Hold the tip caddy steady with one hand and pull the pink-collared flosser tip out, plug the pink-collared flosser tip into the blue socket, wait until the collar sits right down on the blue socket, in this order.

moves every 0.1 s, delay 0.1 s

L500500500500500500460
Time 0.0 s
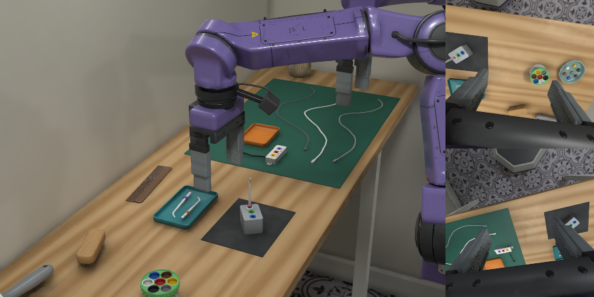C527 R564630559500600500449500414094e632589607 L495635488500600500449500414094e579577483

R498502499500499501500 L500501503501502500460
R495505497500498503500 L499502507503505501460e500500501
R490510494501496505500 L499504513506511501466e500500501
R486514491501494508500 L499505519508516502500e500500501
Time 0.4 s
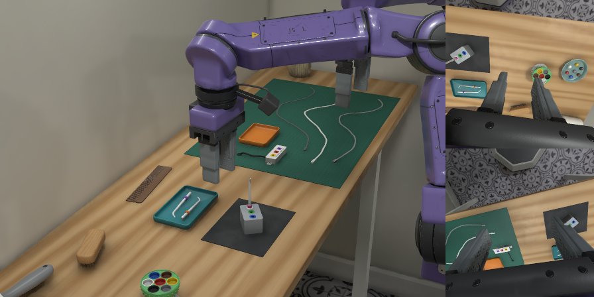C527 R562631559497600500450499413094e631590607 L495635490500600503444502417020e579577483

R483517488502493510500 L499507523510519502500e499500499
R481519487502492511500 L498507525511520502500e498499497
R481519487502492511500 L499508525511521502500e496499494
R480519488501492511500 L499508525511521502500e494498492
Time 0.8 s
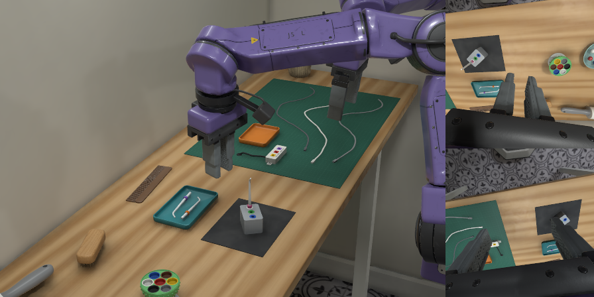C527 R557636555488599502457497410094e629591607 L495637497500599513429509430020e579577483

R481520488501492511500 L500509526512521502500e493498490
R481520489501491512500 L500509525512521502500
R482521489502491511500 L500509525512521502500
R482520489502492511500 L500509524511521502500
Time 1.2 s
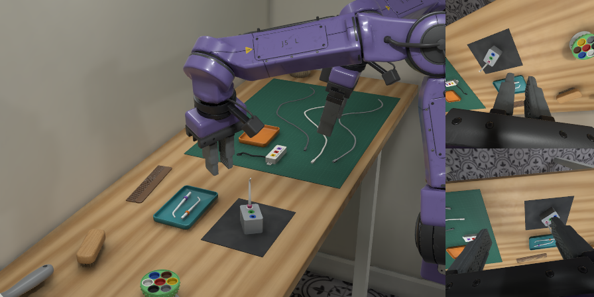C527 R550644551473596503468494405094e625593608 L495641507503596527413516454020e576576479

R482520489502492511500 L501510524511521503500
R481521489501492512500 L501511524511521503500
R482521490501492512500 L502511523512521502500
R482521491501492511500 L502511523512521502500e482501490
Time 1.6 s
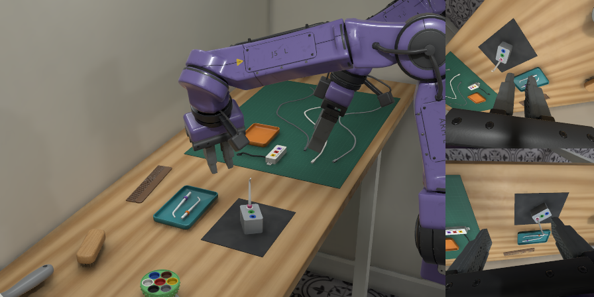C527 R544650548463593502476493403094e622595609 L496644514508593536405518475020e572576477

R482521491502492511500 L503512522512521502500e481502492
R482521491502491511500 L503513521511521502500
R483522491502491511500 L504514521511521502500
R484522492502492511500 L504514520511521502500
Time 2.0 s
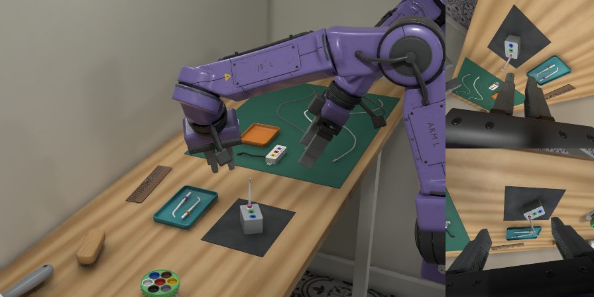C527 R537658545450587500488494401094e618598609 L497648522518587546402518505020e564577473

R484522492501492511500 L504515519512521502500
R484522492501492511500 L504515518512521502500
R484523493501492511500 L505516517512521502500
R484523493502491512500 L506517517511521503500e477511497
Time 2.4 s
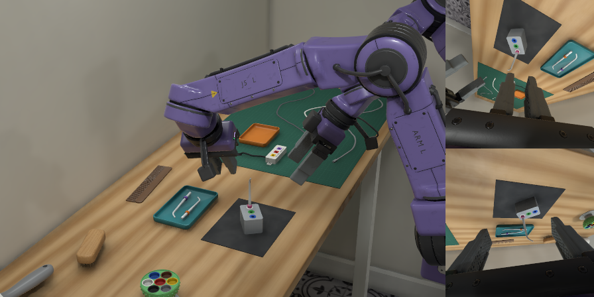C527 R532665543441581498497495400094e615600609 L499653527528582551405515528020e558579471

R485523494502491512500 L506517515511521503500e477512499
R486523494502492511500 L507518514511521503500e477513500
R486523494501492511500 L507519513512521502500e476515499
R486525495501493510500 L507520511512521502500
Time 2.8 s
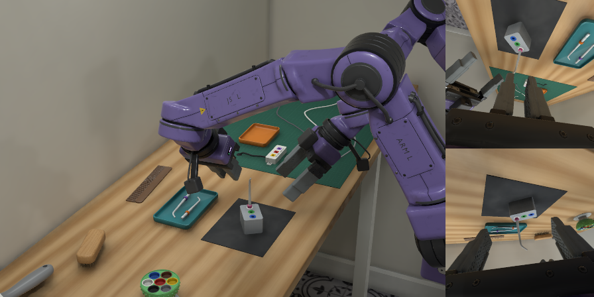C527 R527672542432573494507498400094e611603609 L501659532538576553415507552020e550583470

R488523495501494508500 L507520510509517501500
R491519497 L506518508506511501500
R495512498 L505514506
R498506499
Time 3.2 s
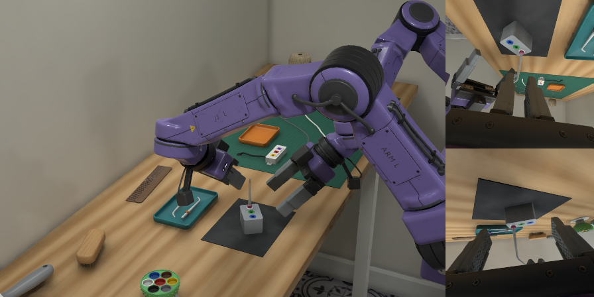C527 R523680540426567490513500401094e607608609 L503665535548571552426501567020e543587471

hold
hold
R499500500500500500484 L501501500
R496503500 L502503502
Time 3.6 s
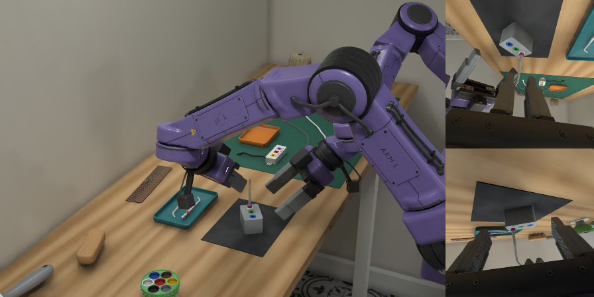C527 R523681540426567490513500401082e605609609 L504667536548571552426500567020e542588471

R492507499 L505507505
R486513498 L508512509
R481518497 L510516512
R479519496 L512519514
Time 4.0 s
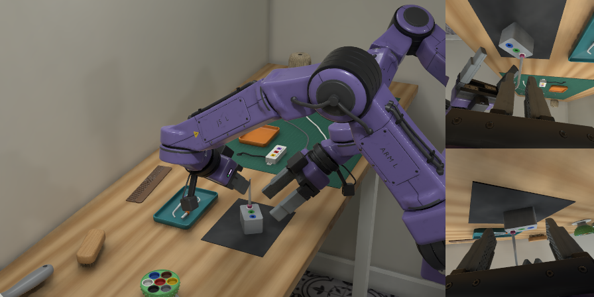C527 R519684540426567490513500401078e602611608 L506670538548571552426500567020e542589473

R481518496 L512519514
R486513497 L512518513e500503513
R491509498 L511516512
R495504500 L509512509
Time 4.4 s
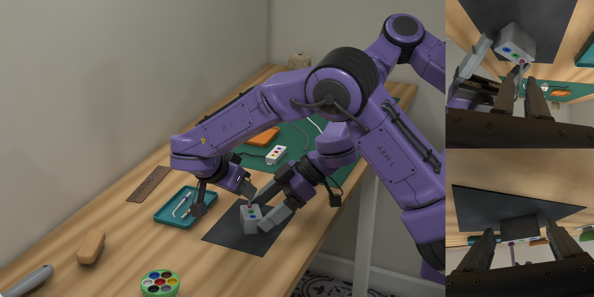C527 R513689539426567490513500401078e598615605 L510676542548571552426500567020e542590477

R498502500 L506508507
hold
hold
hold
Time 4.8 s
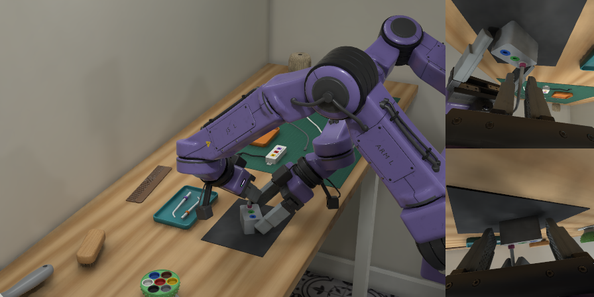C527 R513690539426567490513500401078e597615605 L511678544548571552426500567020e542590478

R500500500500500500460
R500500500500500500460
R500500500500500500460
R500500500501500500490
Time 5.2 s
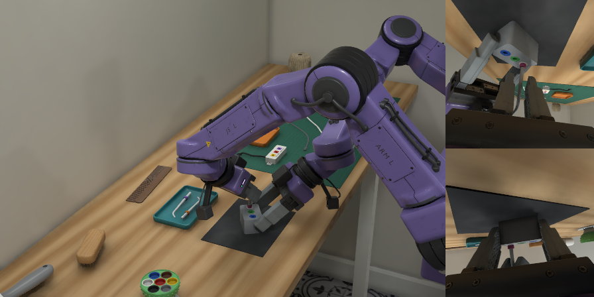C527 R513690539426567490513500401059e597615605 L511678544548571552426500567020e542590478

R500500500501500500490 L500500500500500500480
R500500500500500500490
hold
hold
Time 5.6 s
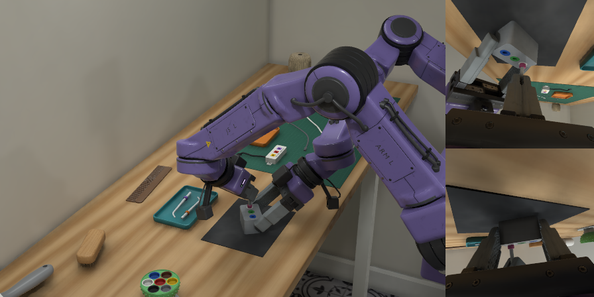C527 R513690539426567490513500401059e597615605 L511678544548571552426500567004e542590478

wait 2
R500502500 L500499500
R500504500 L500498500
R500505500 L500494500
L500489500
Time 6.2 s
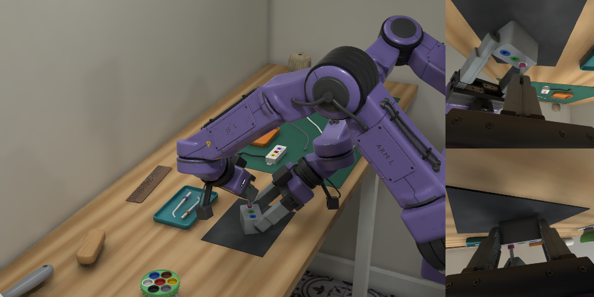C527 R513690539426566490513500401059e597615605 L511678544547571552426500567004e542590478

L500485500
L500483500
L500486500
L500489500
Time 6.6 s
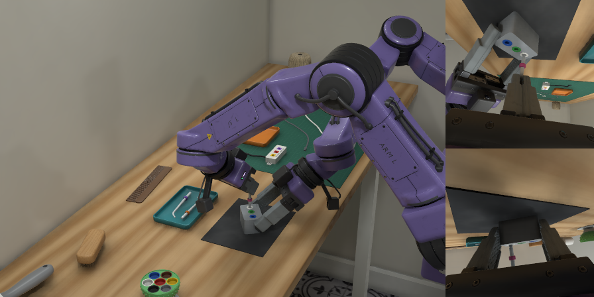C527 R513690539426566490513500401059e597616605 L512673544547571552426500567004e544588477

hold
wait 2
L499500500
hold
hold
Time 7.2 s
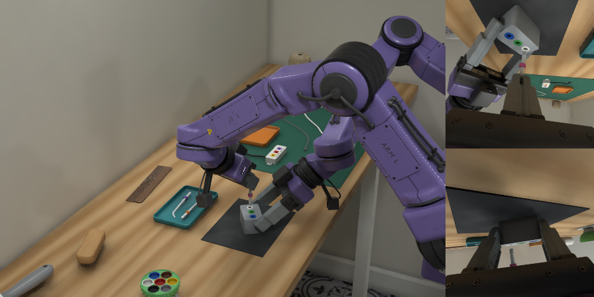C527 R513690539426566490513500401059e597616605 L512671544548571552426500567004e544588476

hold
hold
hold
L498501500
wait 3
L500500495
L502499490
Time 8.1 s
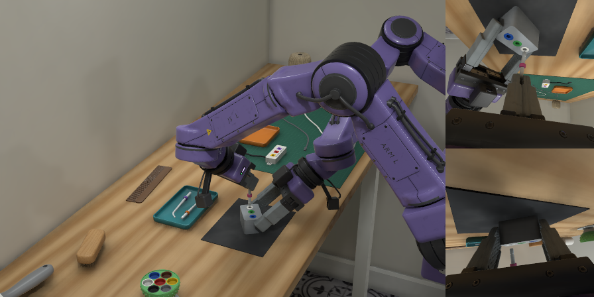C527 R513690539426566490513500401059e597616605 L511671544548571552426500567004e544588476

L503500483e506494493
L503501478
L502502480
L502502484
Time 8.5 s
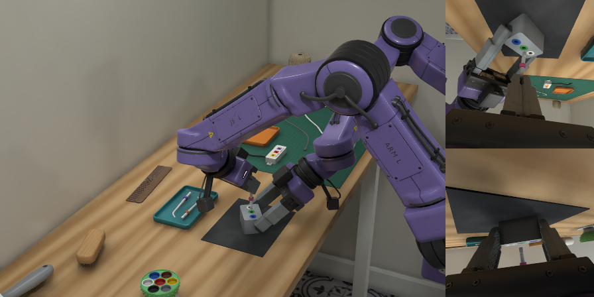C527 R513690539426566490513500401059e597616605 L512671539547571553426500567004e545586474

L501502491
hold
hold
hold
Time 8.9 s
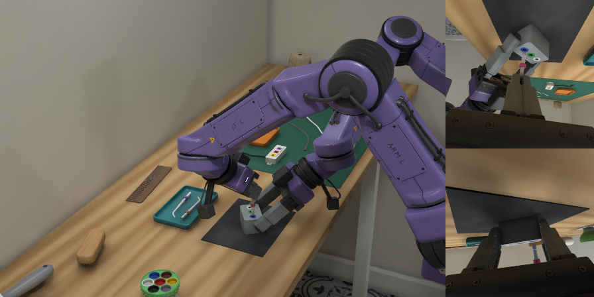C527 R513690539426566490513500401059e597616605 L513672535548571552426500567004e546585472

L499501500
L499502500
L499504500
L499505500
L499506500
L499507500
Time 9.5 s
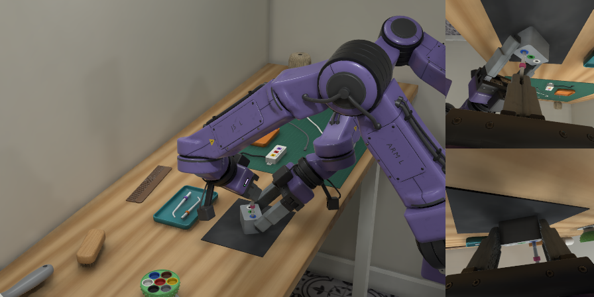C527 R513690539426566490513500401059e597616605 L513673535548571552426500567004e545586472

L499508500
L499509500
L499508500
L499508500
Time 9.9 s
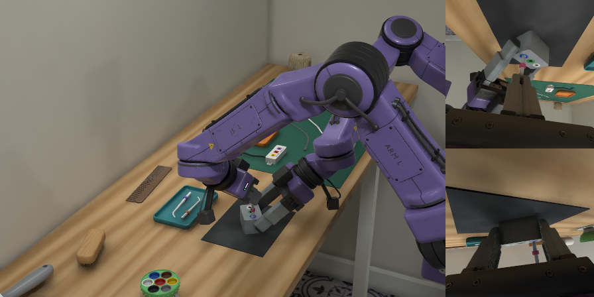C527 R513690539426566490513500401059e597616605 L513675535548570552426500567004e544587472

L499508500
L499508500
L499509500
L499510500
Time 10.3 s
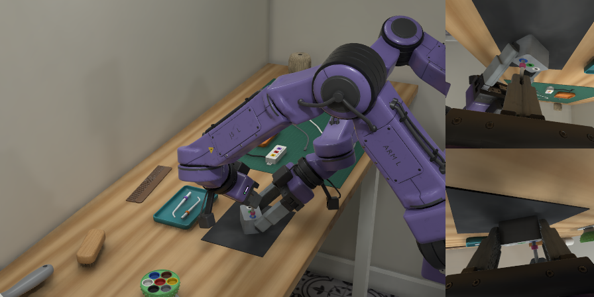C527 R513690539426566490513500401059e597616605 L513677535548570553426500567004e543588473

L499510500
L499508500
hold
hold
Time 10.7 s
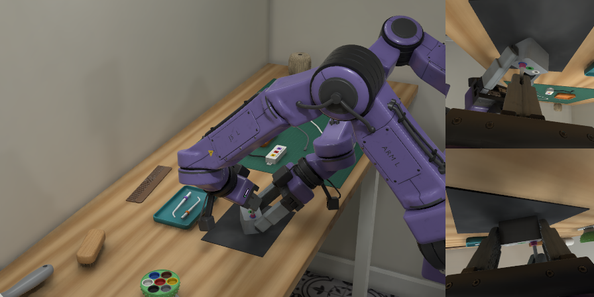C527 R513690539426566490513500401059e597615605 L513678535548570553426500567004e543588473

R500503500 L499503500e502500505
L499501500
R500502500 L499500500
hold
hold
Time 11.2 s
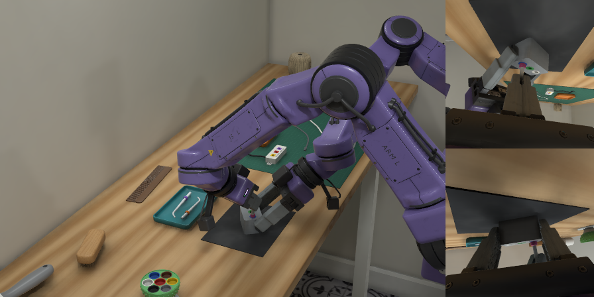C527 R513690539426567490513500401059e597615605 L513678535548570552426500567004e543588474

hold
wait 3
R500502500500500499519 L499500500500500500516
R500501500 L499501500
R499499500
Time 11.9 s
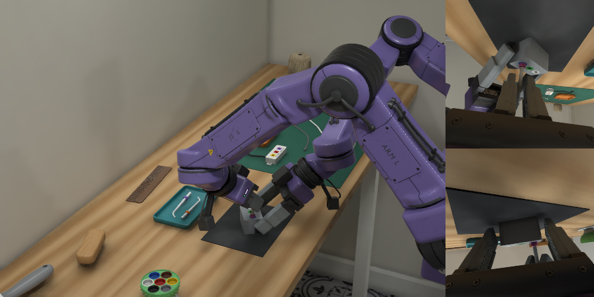C527 R513690539427567490513500401078e597615605 L512678535548570552426500567020e543588474

R501497500 L500500500
R506494501 L498495496
R512488502 L493488491
R523475504e519484511 L486474483
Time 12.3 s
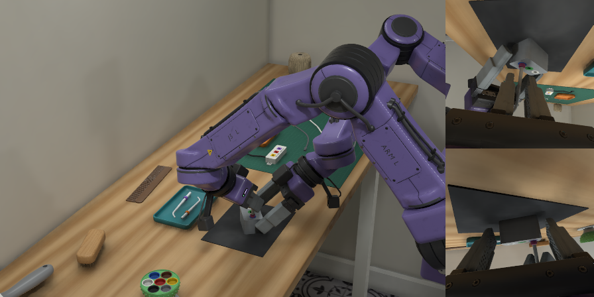C527 R514688539427567490513500401078e598614605 L511677534548571552426500567020e544587473

R533462506e530476515 L479461476
R538452506e537472516 L477450473
R537448506e540471514 L479446473
R528454504e534477510 L484452479
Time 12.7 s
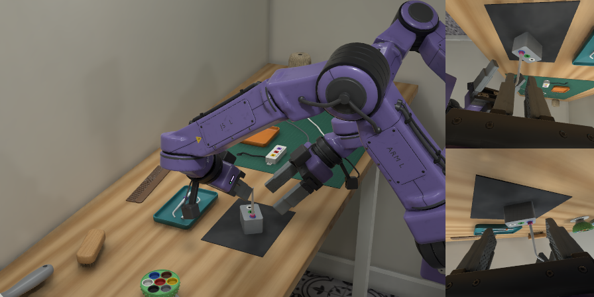C527 R524677540426567490513500401078e606608609 L505665528548570553426500567020e545586468

R518465503 L489463486
R509479501 L494479493
R504490501
hold
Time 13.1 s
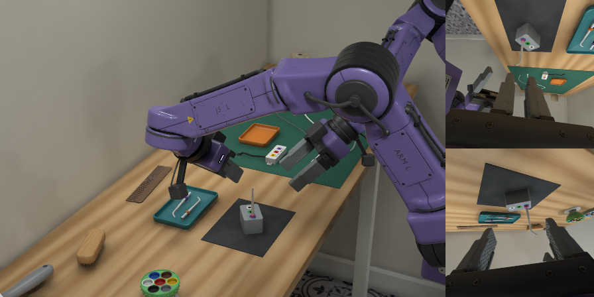C527 R530665541426567490513500401078e616602611 L501653523548571552426500567020e546584462

hold
hold
hold
hold
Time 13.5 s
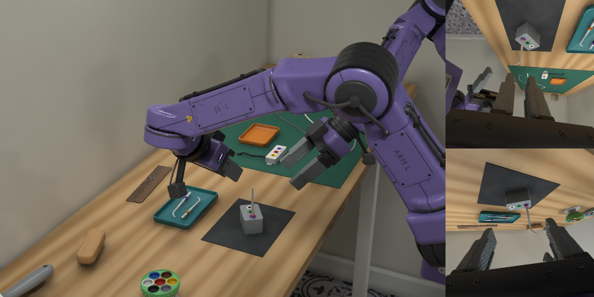C527 R530665541427567490513500401078e616601611 L501653523548571552426500567020e546584462

L501500500
hold
hold
hold
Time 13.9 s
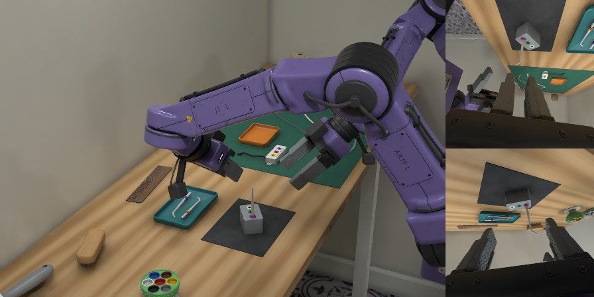C527 R530665541427567490513500401078e616601611 L501653523548570552426500567020e546584462

hold
hold
hold
hold
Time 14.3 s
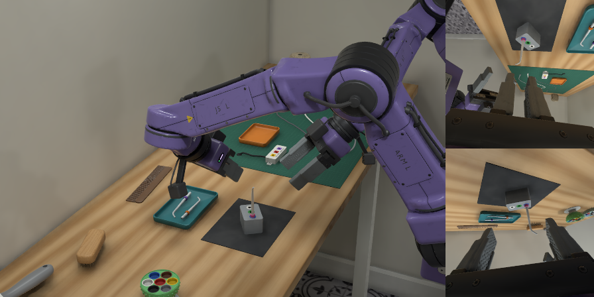C527 R530665541427567490513500401078e616601611 L501653523548570552426500567020e546584462

hold
hold
hold
hold
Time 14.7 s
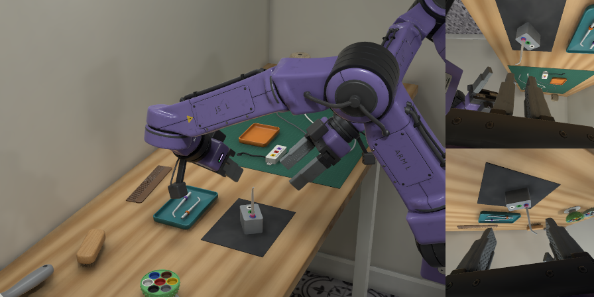C527 R530665541427567490513500401078e616601611 L501653523548571552426500567020e546584462

hold
hold
hold
hold
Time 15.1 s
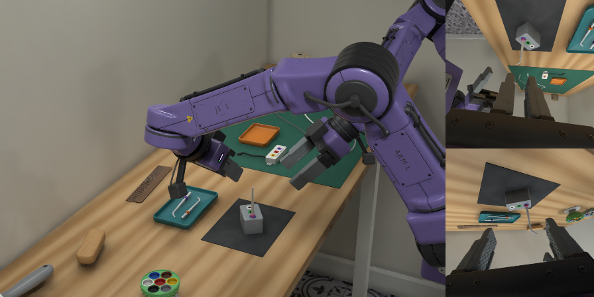C527 R530665541427567490513500401078e616601611 L501653523548571552426500567020e546584462

done
